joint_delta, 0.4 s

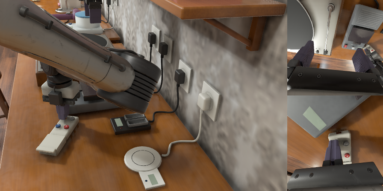R joints 55 -7 -111 100 52 -82 54, 218 136 40, 0 0 -100, 88 -48 0, 0. L joints 16 74 -18 126 77 -98 40, 367 407 265, 0 0 -100, 0 -100 0, 94. Torso joints 381. Camera 194 -619 519, 31 82 -49, 94 -33 4

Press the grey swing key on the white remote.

R522520506510516509485500 L499502501501501501500500
